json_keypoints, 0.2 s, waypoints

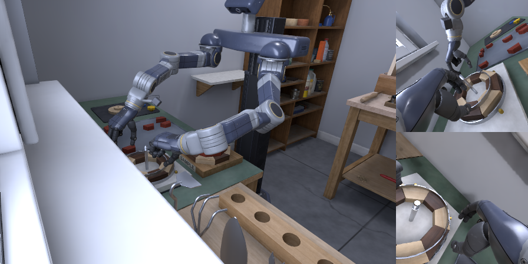R 706 99 91, 0 -1 -100, 98 19 0, 51, tips 15 14 124, 24 79 125, 7 80 125, -10 40 66, -22 39 59. L 648 270 105, 15 -41 -90, -30 85 -44, 30, tips 15 -24 124, 24 -69 125, 7 -70 125, -10 -40 66, -22 -39 59. Base. Camera 987 905 533, -55 -72 -42, -81 59 4
{"right": {"points": [705.8, 99.4, 211.3, 671.0, 91.9, 91.3, 740.4, 105.1, 91.2], "thumb": [14.9, 13.9, 124.3], "index": [23.9, 79.3, 125.0], "middle": [6.7, 79.8, 125.4], "ring": [-9.9, 40.1, 65.8], "little": [-21.5, 38.7, 59.4]}, "left": {"points": [629.8, 319.8, 212.7, 640.3, 291.3, 93.9, 655.1, 248.8, 116.1], "thumb": [14.9, -24.4, 124.5], "index": [24.0, -69.4, 125.1], "middle": [6.8, -69.8, 125.2], "ring": [-9.9, -40.1, 66.2], "little": [-21.6, -39.1, 59.3]}, "base": [0.0, 0.0, 0.000]}

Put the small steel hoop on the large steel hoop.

{"right": {"points": [705.2, 85.0, 249.4, 670.5, 77.6, 129.4, 739.8, 90.7, 129.3], "thumb": [14.7, 13.8, 124.3], "index": [23.7, 79.3, 125.0], "middle": [6.7, 79.9, 125.4], "ring": [-9.9, 40.1, 65.9], "little": [-21.3, 38.8, 59.4]}, "left": {"points": [618.5, 315.6, 254.2, 629.1, 288.8, 135.0, 645.2, 246.3, 156.7], "thumb": [14.8, -24.8, 124.3], "index": [23.9, -69.5, 125.1], "ring": [-9.9, -40.3, 66.4], "little": [-20.9, -39.1, 59.2]}, "base": [0.0, 0.1, 0.000]}
